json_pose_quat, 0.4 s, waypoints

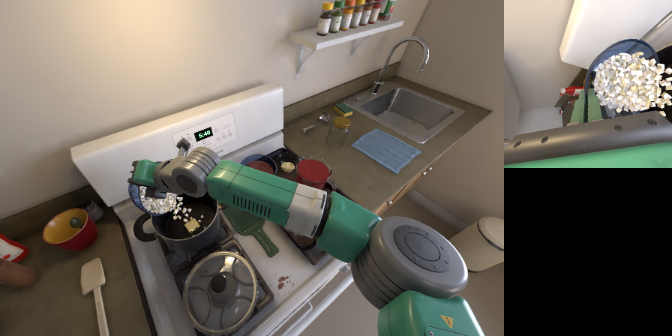R 700 2 1208, 71 51 -49, -7 -64 -77, 3. Base. Head -34 47. Camera 266 -45 1614, 56 -39 -73, -56 -83 0
{"arm": {"position": [0.700, 0.002, 1.208], "rotation": [0.378, -0.842, 0.193, -0.333], "gripper": 0.003}, "base": [0.000, 0.000, 0.000], "head": [-0.600, 0.819]}

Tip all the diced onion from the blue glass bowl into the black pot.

{"arm": {"position": [0.677, -0.021, 1.212], "rotation": [0.464, -0.774, 0.187, -0.387], "gripper": 0.000}}
